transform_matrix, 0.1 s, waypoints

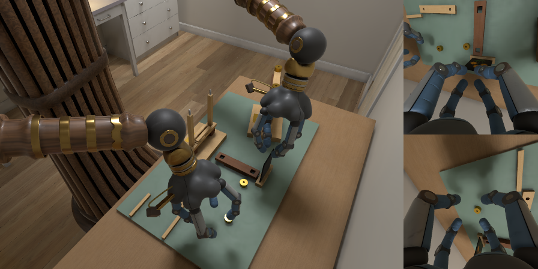R 604 -279 98, 37 -2 -93, -31 94 -15, 67, tips 0 -43 178, 43 0 179, 0 44 179, -44 0 179. L 690 -43 150, -6 -33 -94, -59 77 -24, 29, tips 0 24 179, 24 0 179, 0 -24 179, -24 0 178. Base. Camera 714 -577 720, -29 64 -72, 92 40 -2
right matrix: -0.873 -0.315 0.372 0.604 -0.348 0.937 -0.024 -0.279 -0.341 -0.151 -0.928 0.098; gripper: 0.067; thumb: 0.000 -0.043 0.178; index: 0.043 0.000 0.179; middle: 0.000 0.044 0.179; ring: -0.044 0.000 0.179
left matrix: -0.808 -0.586 -0.058 0.690 -0.537 0.774 -0.334 -0.043 0.241 -0.239 -0.941 0.150; gripper: 0.029; thumb: 0.000 0.024 0.179; index: 0.024 0.000 0.179; middle: 0.000 -0.024 0.179; ring: -0.024 0.000 0.178
base: 0.000 0.000 0.000

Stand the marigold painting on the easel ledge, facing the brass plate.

right matrix: -0.874 -0.317 0.369 0.604 -0.349 0.937 -0.019 -0.280 -0.339 -0.146 -0.929 0.098; gripper: 0.066
left matrix: -0.808 -0.587 -0.051 0.691 -0.540 0.772 -0.335 -0.043 0.236 -0.244 -0.941 0.130; gripper: 0.030; index: 0.025 0.000 0.179
base: 0.000 0.001 0.000
